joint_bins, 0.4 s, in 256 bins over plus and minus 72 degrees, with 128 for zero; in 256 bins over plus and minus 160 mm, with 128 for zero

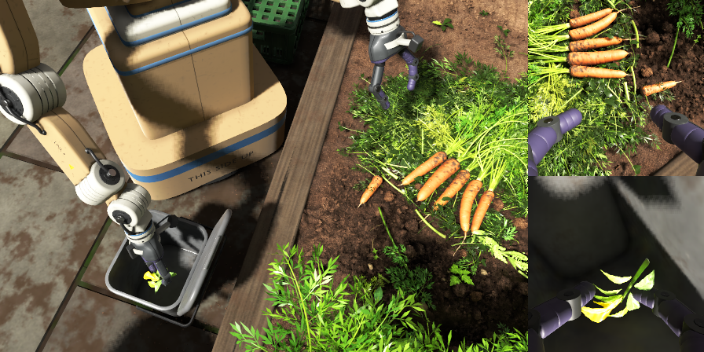R joints 44 12 -44 41 -12 -40 34, 499 -267 155, 33 -8 -94, 91 30 29, 32, tips 0 -27 146, 0 22 147. L joints 16 6 5 124 -1 -91 98, 467 354 435, 51 14 -85, 20 -98 -4, 60, tips 0 39 146, 0 -38 146. Torso joints 96. Camera 859 -174 1128, -43 22 -87, 46 89 0

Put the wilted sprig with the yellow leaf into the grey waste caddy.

135 121 128 106 130 139 124 35 128 127 128 128 129 128 128 128 128 128 128 128 128 122 128 128 128 128 128 128 128
